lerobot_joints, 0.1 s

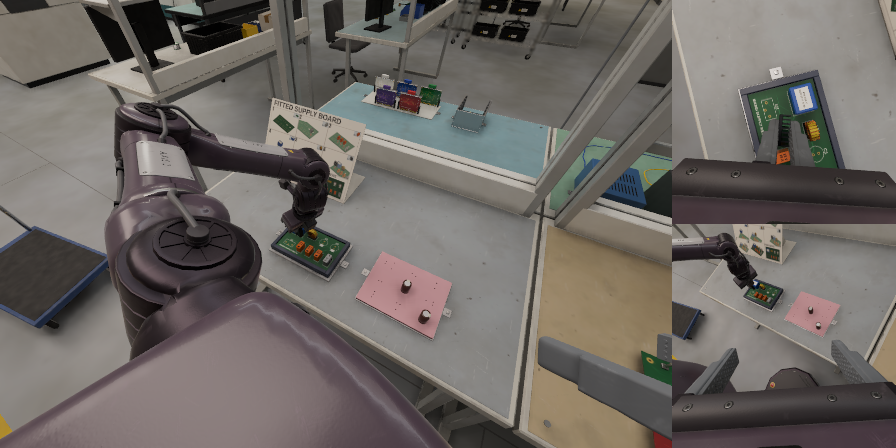R joints 138 62 -85 142 -50 34 -30, 302 -18 532, 21 64 -74, 83 -52 -22, 110. L joints 67 87 -96 100 -67 -30 15, 336 565 114, -2 42 -91, 100 4 0, 12. Torso joints 882. Base. Camera 101 64 741, 40 52 -75, 79 -61 0
{"right_j1.pos": 138.0, "right_j2.pos": 61.9, "right_j3.pos": -84.7, "right_j4.pos": 142.3, "right_j5.pos": -50.4, "right_j6.pos": 33.7, "right_j7.pos": -30.2, "right_grip.pos": 100, "left_j1.pos": 67.1, "left_j2.pos": 87.3, "left_j3.pos": -96.4, "left_j4.pos": 99.6, "left_j5.pos": -67.3, "left_j6.pos": -29.7, "left_j7.pos": 15.1, "left_grip.pos": 11, "t1.pos": 882.3, "forward.pos": 0.0, "left.pos": 0.0, "turn_left.pos": 0.0}

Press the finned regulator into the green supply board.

{"right_j1.pos": 137.9, "right_j2.pos": 62.1, "right_j3.pos": -84.8, "right_j4.pos": 142.6, "right_j5.pos": -50.3, "right_j6.pos": 33.4, "right_j7.pos": -30.3, "right_grip.pos": 100, "left_j1.pos": 70.7, "left_j2.pos": 84.8, "left_j3.pos": -101.6, "left_j4.pos": 92.2, "left_j5.pos": -70.5, "left_j6.pos": -25.0, "left_j7.pos": 27.9, "left_grip.pos": 0, "t1.pos": 884.3, "forward.pos": 0.0, "left.pos": 0.0, "turn_left.pos": 0.0}
